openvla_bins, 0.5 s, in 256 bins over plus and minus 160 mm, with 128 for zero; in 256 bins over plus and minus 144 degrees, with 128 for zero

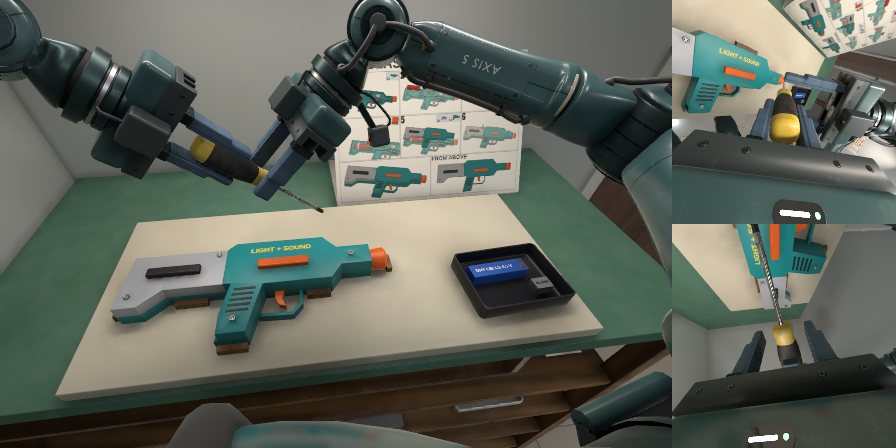R -95 -63 408, -67 68 31, 34 65 -68, 55. L -124 -72 381, 67 35 66, 66 -68 -31, 29. Base. Head -19 43. Camera 460, 0 -73 -68

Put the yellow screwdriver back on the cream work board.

128 128 128 128 128 128 0 128 128 128 128 128 128 1 128 128 128 128 128
